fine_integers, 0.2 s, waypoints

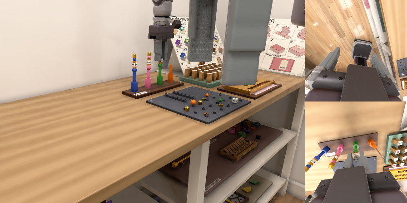R 381 -583 115, -1 0 -100, -79 -62 1, 22. L 470 197 254, 0 0 -100, 0 -100 0, 94. Base. Camera 576 457 303, -15 -93 -33, -99 15 3
38095,-58304,11475,28231,-13699,-73,2180,46992,19722,25419,-31406,1,34,9400,0,0,0

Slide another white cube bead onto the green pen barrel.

38092,-58295,11479,28229,-13697,-58,2711,46974,19748,25421,-31418,1,17,9400,-3,5,2
